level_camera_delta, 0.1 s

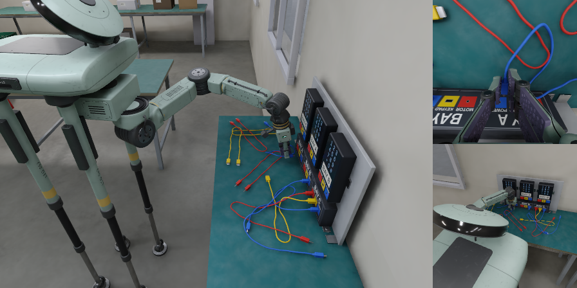R 283 721 904, 26 97 0, 0 -1 100, 11. Base. Camera 777, -1 59 81, 100 2 0

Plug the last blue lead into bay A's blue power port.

R506503491499504500489 B500500500
